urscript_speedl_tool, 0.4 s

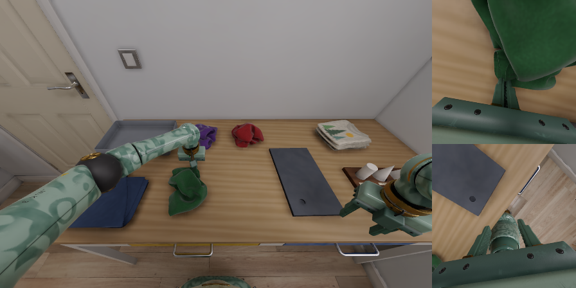R 380 427 129, 0 100 -1, 75 0 -66, 57. L -103 581 415, 0 100 0, -100 0 1, 3. Base. Head 0 46. Camera 597, 0 72 70, 100 0 0

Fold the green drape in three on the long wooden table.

speedl(in_tool([0.000, 0.000, 0.000, 0.00, 0.00, 0.00]), a=5) # right
rq_move(122) # right
speedl(in_tool([0.019, -0.027, -0.134, 0.00, 0.00, 0.00]), a=5) # left
rq_move(254) # left
set_base([0.000, 0.000, 0.000])
set_head([0.00, 0.00])
